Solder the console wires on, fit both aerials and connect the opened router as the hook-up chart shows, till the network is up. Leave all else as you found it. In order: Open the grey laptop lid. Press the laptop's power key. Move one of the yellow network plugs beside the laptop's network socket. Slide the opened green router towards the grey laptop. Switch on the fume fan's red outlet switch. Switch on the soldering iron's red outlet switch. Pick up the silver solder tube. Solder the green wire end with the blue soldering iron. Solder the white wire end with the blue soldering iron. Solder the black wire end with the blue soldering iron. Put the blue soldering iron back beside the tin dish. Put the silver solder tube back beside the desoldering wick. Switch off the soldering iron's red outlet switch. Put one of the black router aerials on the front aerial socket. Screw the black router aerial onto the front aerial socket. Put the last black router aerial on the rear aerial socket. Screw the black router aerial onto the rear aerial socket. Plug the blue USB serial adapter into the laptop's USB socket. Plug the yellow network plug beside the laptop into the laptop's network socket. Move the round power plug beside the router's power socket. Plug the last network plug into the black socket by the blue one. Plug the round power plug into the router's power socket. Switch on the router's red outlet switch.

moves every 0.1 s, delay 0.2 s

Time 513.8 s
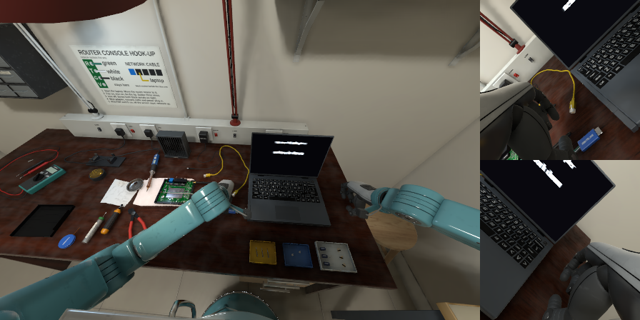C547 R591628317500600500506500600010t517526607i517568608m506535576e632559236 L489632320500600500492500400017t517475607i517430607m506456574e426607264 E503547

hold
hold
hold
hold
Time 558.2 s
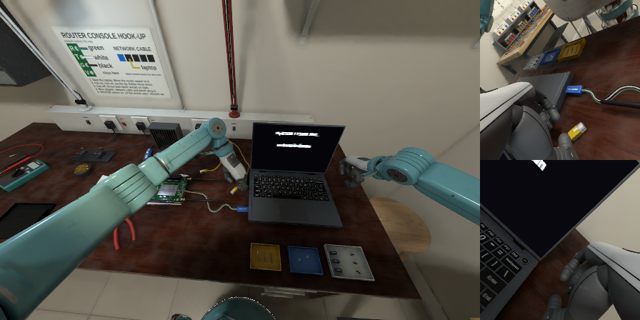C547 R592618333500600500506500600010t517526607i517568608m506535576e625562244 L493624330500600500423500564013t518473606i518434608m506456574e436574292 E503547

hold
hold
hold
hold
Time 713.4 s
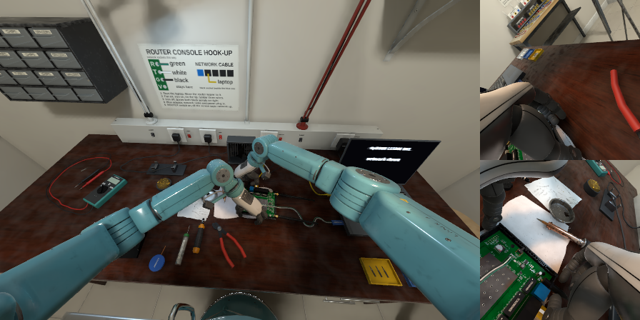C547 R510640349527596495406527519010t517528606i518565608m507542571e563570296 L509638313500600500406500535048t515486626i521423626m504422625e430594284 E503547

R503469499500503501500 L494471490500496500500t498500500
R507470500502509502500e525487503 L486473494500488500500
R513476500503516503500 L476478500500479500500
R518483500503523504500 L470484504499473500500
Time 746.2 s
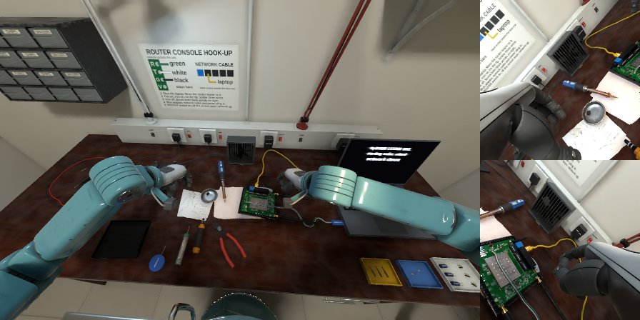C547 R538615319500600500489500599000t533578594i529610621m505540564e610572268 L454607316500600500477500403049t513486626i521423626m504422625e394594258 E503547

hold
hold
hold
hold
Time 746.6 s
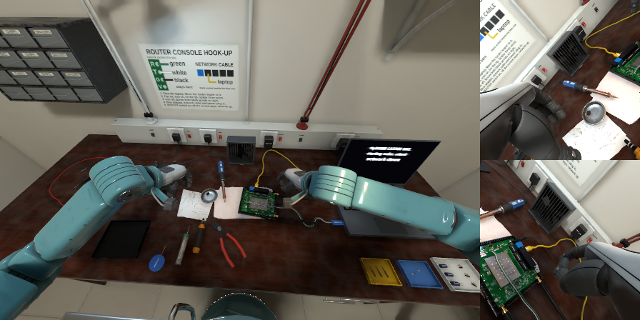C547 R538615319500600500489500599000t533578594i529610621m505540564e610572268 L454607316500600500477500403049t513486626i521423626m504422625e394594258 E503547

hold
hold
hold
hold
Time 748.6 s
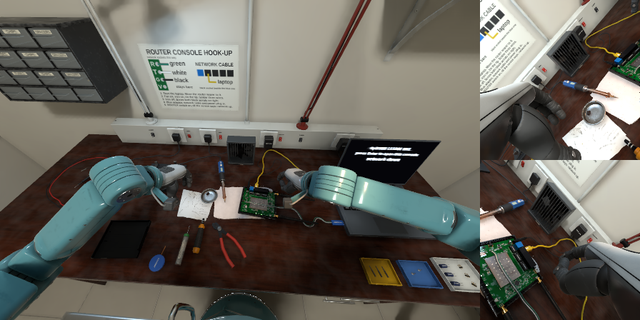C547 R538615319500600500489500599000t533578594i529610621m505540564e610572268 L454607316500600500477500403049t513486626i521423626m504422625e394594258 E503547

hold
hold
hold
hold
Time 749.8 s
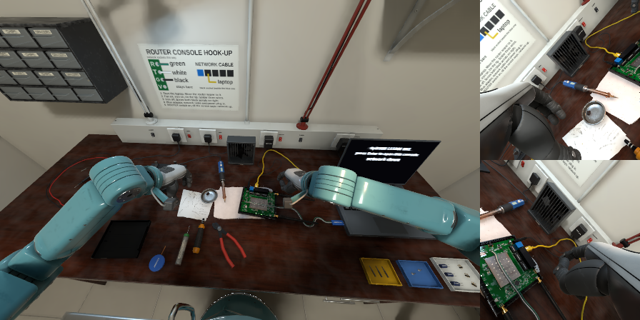C547 R538615319500600500489500599000t533578594i529610621m505540564e610572268 L454607316500600500477500403049t513486626i521423626m504422625e394594258 E503547

hold
hold
hold
hold
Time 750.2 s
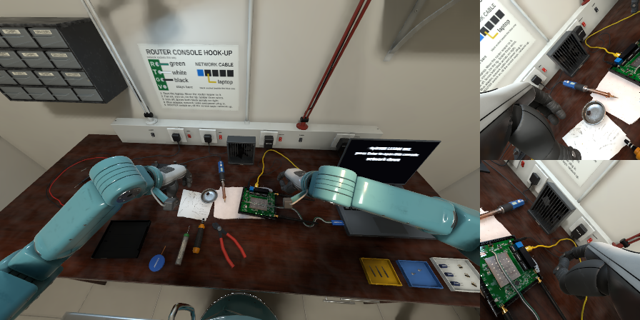C547 R538615319500600500489500599000t533578594i529610621m505540564e610572268 L454607316500600500477500403049t513486626i521423626m504422625e394594258 E503547

hold
hold
hold
hold
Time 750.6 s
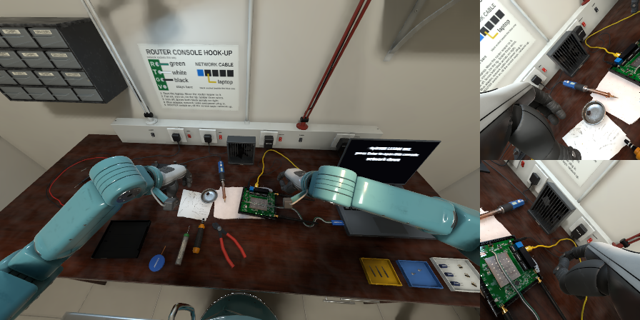C547 R538615319500600500489500599000t533578594i529610621m505540564e610572268 L454607316500600500477500403049t513486626i521423626m504422625e394594258 E503547

hold
hold
hold
hold
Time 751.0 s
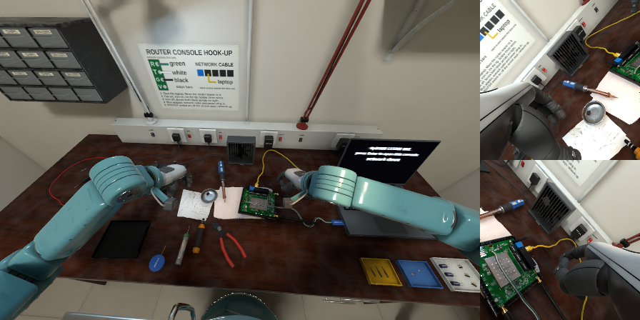C547 R538615319500600500489500599000t533578594i529610621m505540564e610572268 L454607316500600500477500403049t513486626i521423626m504422625e394594258 E503547

hold
hold
hold
hold
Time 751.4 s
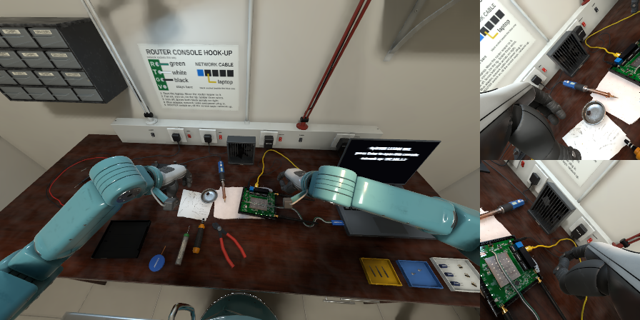C547 R538615319500600500489500599000t533578594i529610621m505540564e610572268 L454607316500600500477500403049t513486626i521423626m504422625e394594258 E503547

hold
hold
hold
hold
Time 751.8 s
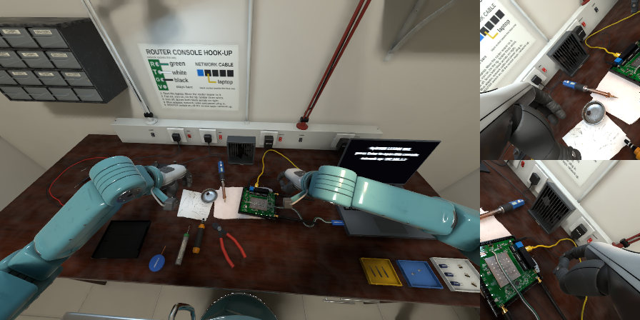C547 R538615319500600500489500599000t533578594i529610621m505540564e610572268 L454607316500600500477500403049t513486626i521423626m504422625e394594258 E503547

hold
hold
hold
hold
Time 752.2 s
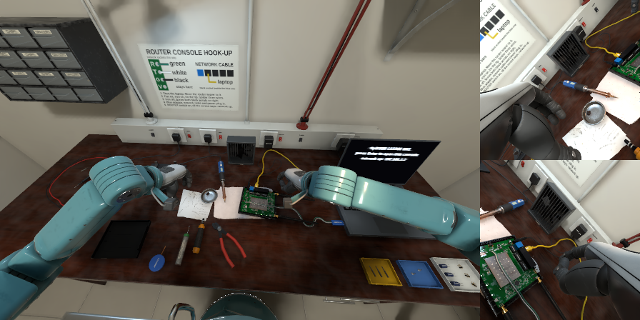C547 R538615319500600500489500599000t533578594i529610621m505540564e610572268 L454607316500600500477500403049t513486626i521423626m504422625e394594258 E503547

hold
hold
hold
hold
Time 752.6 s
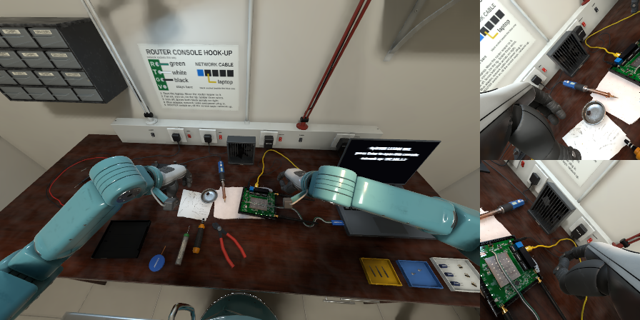C547 R538615319500600500489500599000t533578594i529610621m505540564e610572268 L454607316500600500477500403049t513486626i521423626m504422625e394594258 E503547

hold
hold
hold
hold
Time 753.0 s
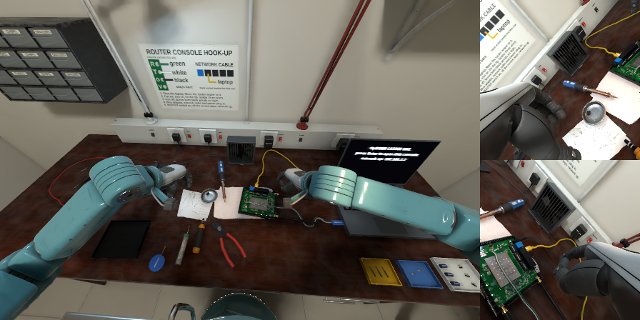C547 R538615319500600500489500599000t533578594i529610621m505540564e610572268 L454607316500600500477500403049t513486626i521423626m504422625e394594258 E503547

hold
hold
hold
hold
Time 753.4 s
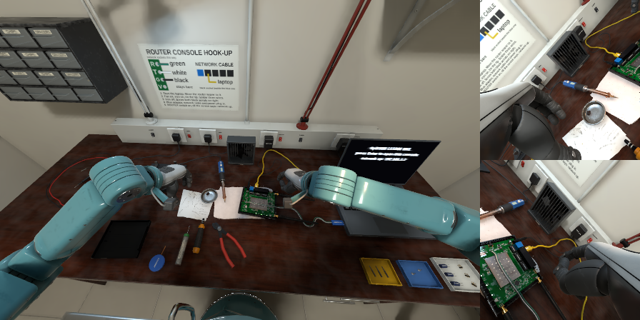C547 R538615319500600500489500599000t533578594i529610621m505540564e610572268 L454607316500600500477500403049t513486626i521423626m504422625e394594258 E503547

hold
hold
hold
hold
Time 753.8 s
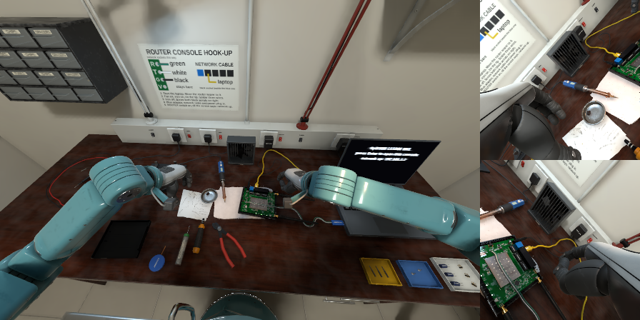C547 R538615319500600500489500599000t533578594i529610621m505540564e610572268 L454607316500600500477500403049t513486626i521423626m504422625e394594258 E503547

hold
hold
hold
hold
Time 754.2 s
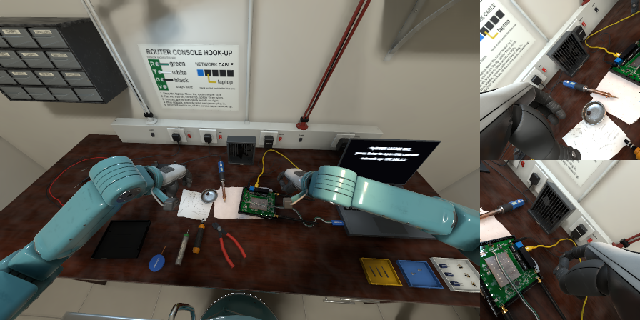C547 R538615319500600500489500599000t533578594i529610621m505540564e610572268 L454607316500600500477500403049t513486626i521423626m504422625e394594258 E503547

hold
hold
hold
hold
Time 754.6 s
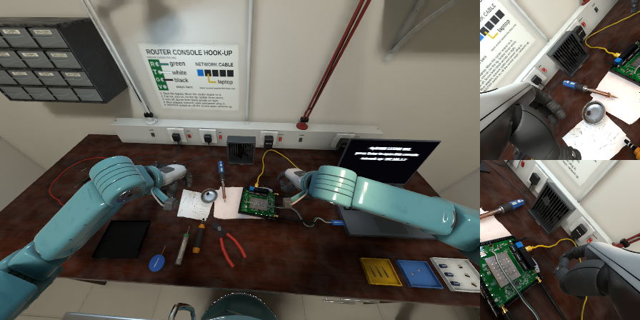C547 R538615319500600500489500599000t533578594i529610621m505540564e610572268 L454607316500600500477500403049t513486626i521423626m504422625e394594258 E503547

hold
hold
hold
hold
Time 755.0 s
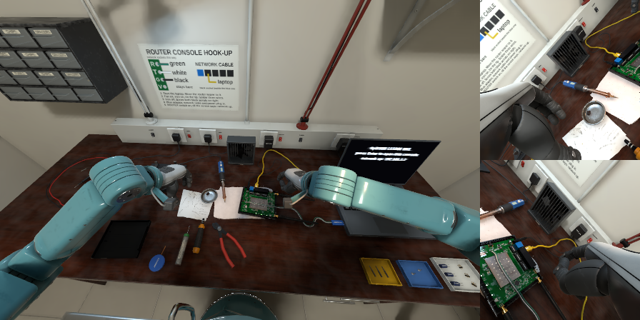C547 R538615319500600500489500599000t533578594i529610621m505540564e610572268 L454607316500600500477500403049t513486626i521423626m504422625e394594258 E503547

hold
Rt500499501i500499500
Rt499486515i498499501m500498511
Rt495459530i495498502m500508538
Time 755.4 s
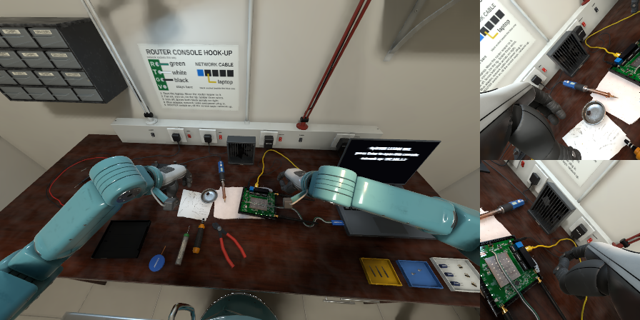C547 R538615319500600500489500599000t533578594i529610621m505540564e610572268 L454607316500600500477500403049t513486626i521423626m504422625e394594258 E503547

Rt489431530i494497502m499536556
Rt487428517i495496502m500559549
Rt486444501i497497501m503554526
Rm498537506
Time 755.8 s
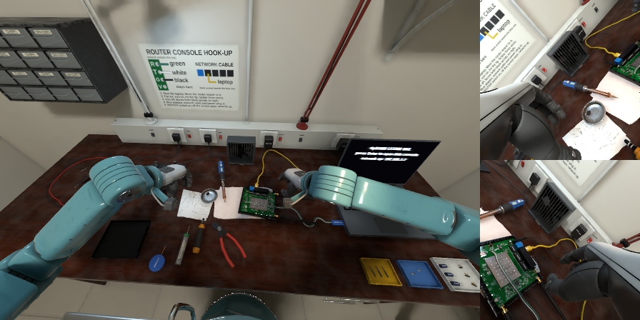C547 R538615319500600500489500599036t526531626i524608623m506555611e610572268 L454607316500600500477500403049t513486626i521423626m504422625e394594258 E503547

Rm499518499
Rm498509499
hold
hold
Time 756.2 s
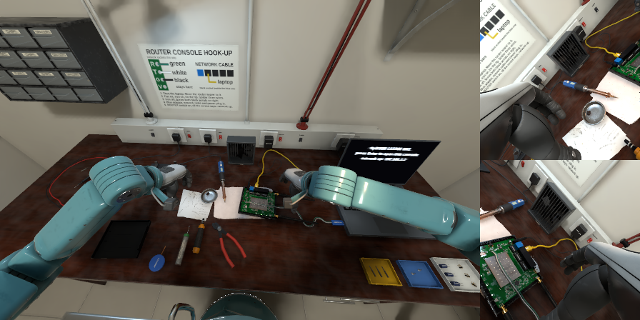C547 R538615319500600500489500599096t515489623i521606624m505604625e610572268 L454607316500600500477500403049t513486626i521423626m504422625e394594258 E503547

Rt500499500
hold
hold
hold
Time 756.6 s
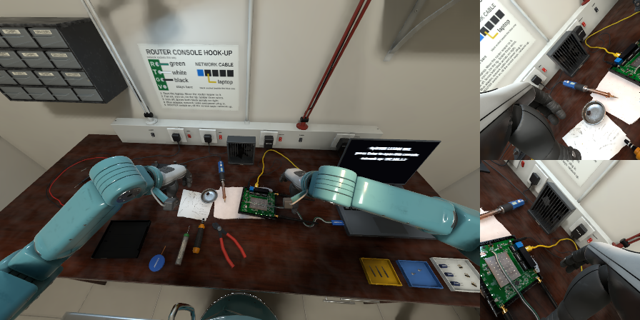C547 R538615319500600500489500599096t515488623i521606624m504606625e610572268 L454607316500600500477500403049t513486626i521423626m504422625e394594258 E503547

hold
hold
hold
hold
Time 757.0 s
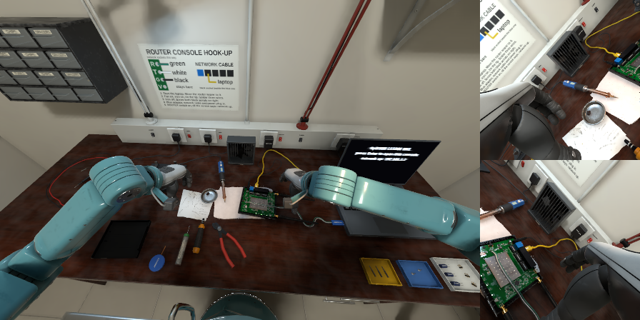C547 R538615319500600500489500599096t515488623i521606624m504606625e610572268 L454607316500600500477500403049t513486626i521423626m504422625e394594258 E503547

hold
hold
hold
hold
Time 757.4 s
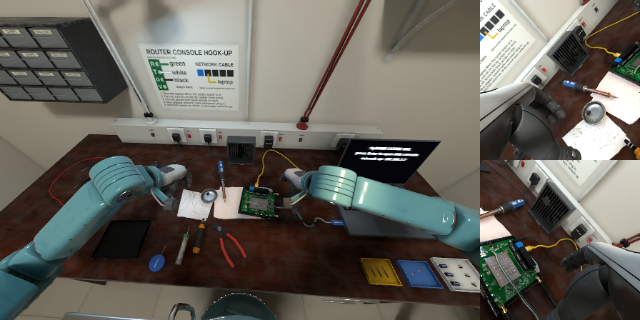C547 R538615319500600500489500599096t515488623i521606624m504606625e610572268 L454607316500600500477500403049t513486626i521423626m504422625e394594258 E503547

hold
hold
hold
hold
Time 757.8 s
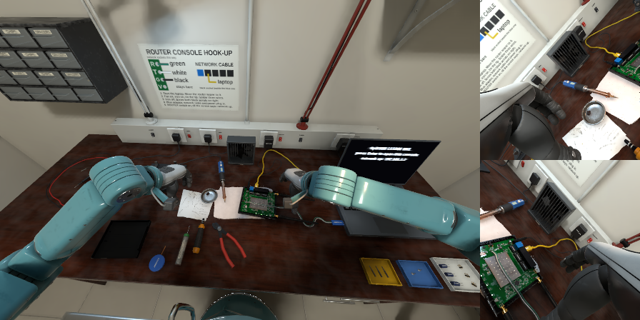C547 R538615319500600500489500599096t515488623i521606624m504606625e610572268 L454607316500600500477500403049t513486626i521423626m504422625e394594258 E503547

hold
hold
hold
hold
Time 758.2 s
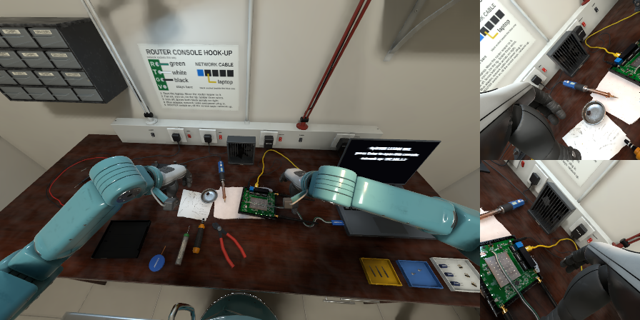C547 R538615319500600500489500599096t515488623i521606624m504606625e610572268 L454607316500600500477500403049t513486626i521423626m504422625e394594258 E503547

hold
hold
hold
hold
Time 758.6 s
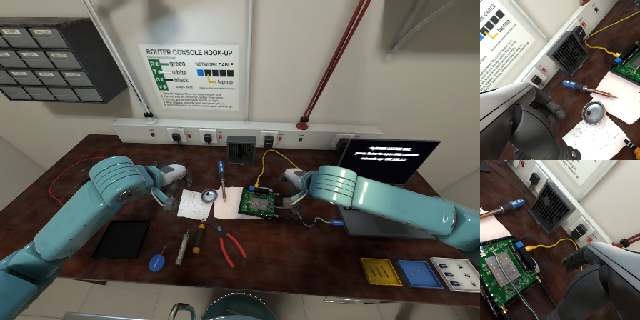C547 R538615319500600500489500599096t515488623i521606624m504606625e610572268 L454607316500600500477500403049t513486626i521423626m504422625e394594258 E503547

hold
hold
hold
hold
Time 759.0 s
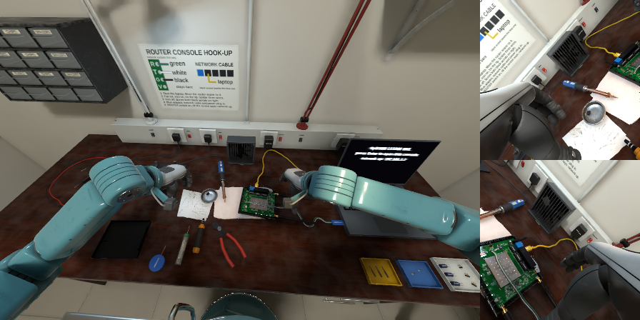C547 R538615319500600500489500599096t515488623i521606624m504606625e610572268 L454607316500600500477500403049t513486626i521423626m504422625e394594258 E503547

hold
hold
hold
hold
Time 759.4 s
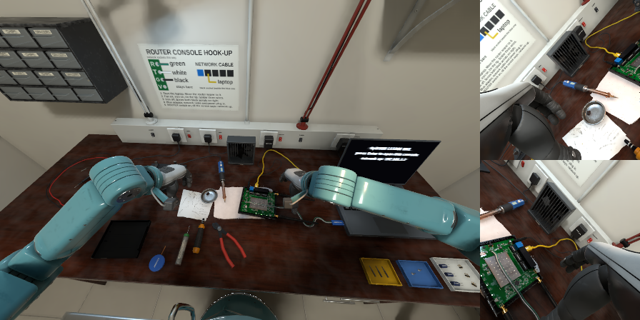C547 R538615319500600500489500599096t515488623i521606624m504606625e610572268 L454607316500600500477500403049t513486626i521423626m504422625e394594258 E503547

hold
hold
hold
hold
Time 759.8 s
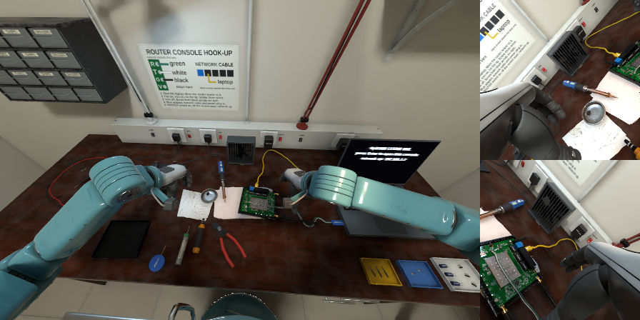C547 R538615319500600500489500599096t515488623i521606624m504606625e610572268 L454607316500600500477500403049t513486626i521423626m504422625e394594258 E503547

hold
hold
hold
hold
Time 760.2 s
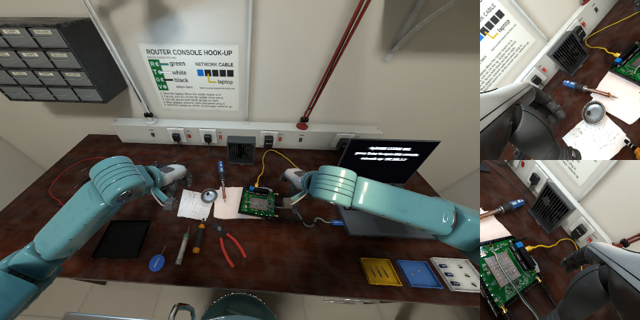C547 R538615319500600500489500599096t515488623i521606624m504606625e610572268 L454607316500600500477500403049t513486626i521423626m504422625e394594258 E503547

hold
hold
hold
hold
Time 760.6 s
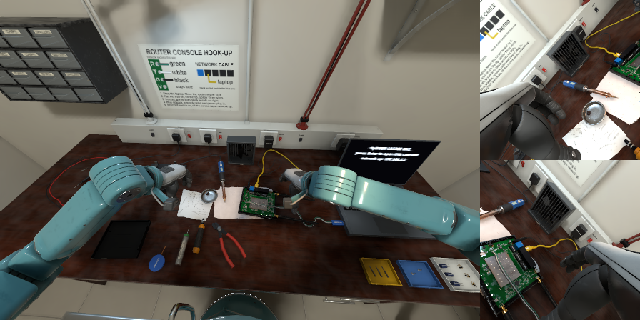C547 R538615319500600500489500599096t515488623i521606624m504606625e610572268 L454607316500600500477500403049t513486626i521423626m504422625e394594258 E503547

hold
hold
hold
hold
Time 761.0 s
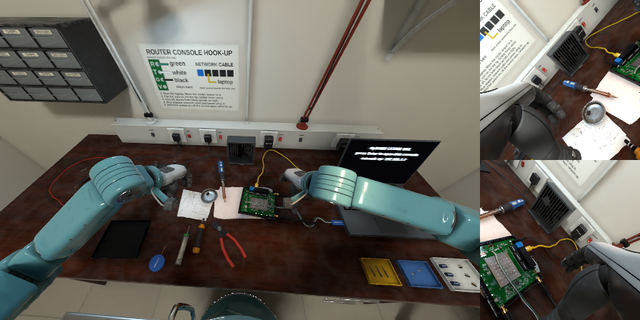C547 R538615319500600500489500599096t515488623i521606624m504606625e610572268 L454607316500600500477500403049t513486626i521423626m504422625e394594258 E503547

hold
hold
hold
hold
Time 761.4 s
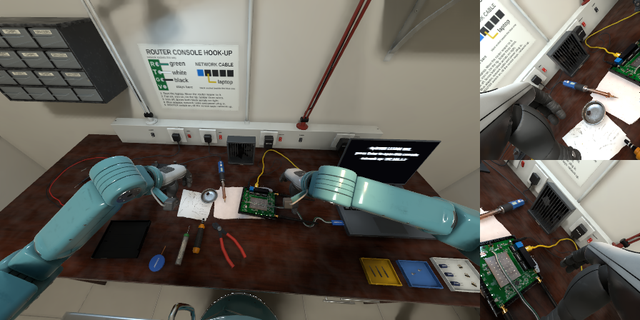C547 R538615319500600500489500599096t515488623i521606624m504606625e610572268 L454607316500600500477500403049t513486626i521423626m504422625e394594258 E503547

hold
hold
hold
hold
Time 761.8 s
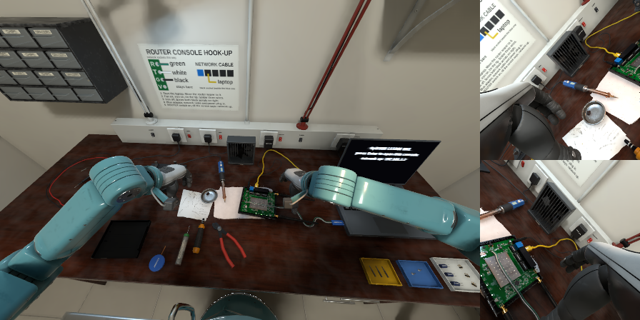C547 R538615319500600500489500599096t515488623i521606624m504606625e610572268 L454607316500600500477500403049t513486626i521423626m504422625e394594258 E503547

hold
hold
hold
hold
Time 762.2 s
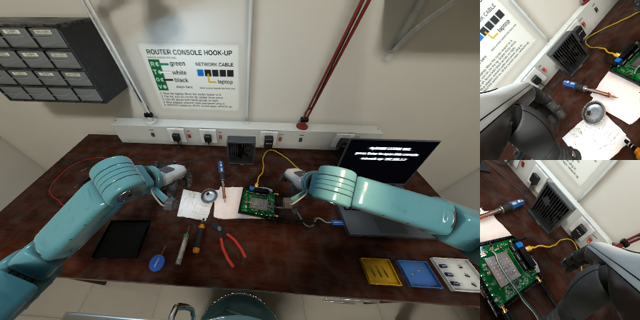C547 R538615319500600500489500599096t515488623i521606624m504606625e610572268 L454607316500600500477500403049t513486626i521423626m504422625e394594258 E503547

hold
hold
hold
hold
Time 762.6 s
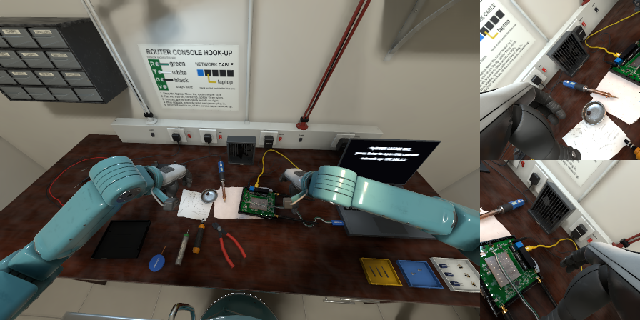C547 R538615319500600500489500599096t515488623i521606624m504606625e610572268 L454607316500600500477500403049t513486626i521423626m504422625e394594258 E503547

hold
hold
hold
hold
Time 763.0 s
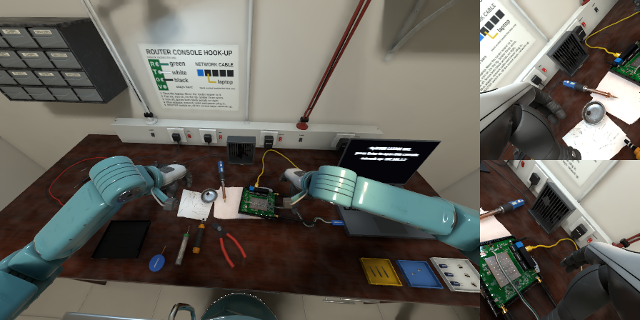C547 R538615319500600500489500599096t515488623i521606624m504606625e610572268 L454607316500600500477500403049t513486626i521423626m504422625e394594258 E503547

hold
hold
hold
hold
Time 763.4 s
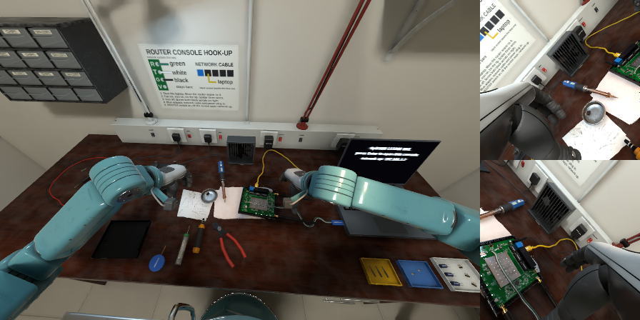C547 R538615319500600500489500599096t515488623i521606624m504606625e610572268 L454607316500600500477500403049t513486626i521423626m504422625e394594258 E503547

hold
hold
hold
hold
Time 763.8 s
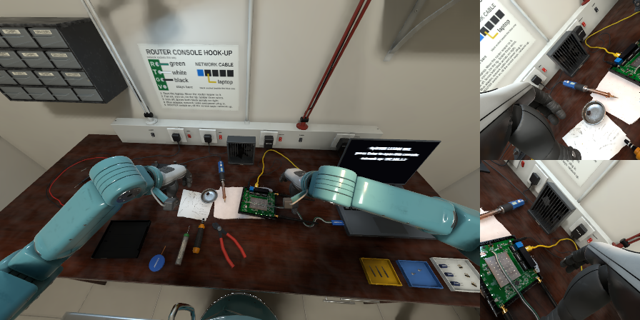C547 R538615319500600500489500599096t515488623i521606624m504606625e610572268 L454607316500600500477500403049t513486626i521423626m504422625e394594258 E503547

hold
hold
hold
hold
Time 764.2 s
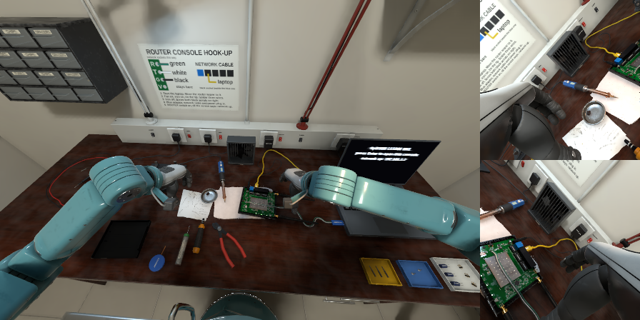C547 R538615319500600500489500599096t515488623i521606624m504606625e610572268 L454607316500600500477500403049t513486626i521423626m504422625e394594258 E503547

done
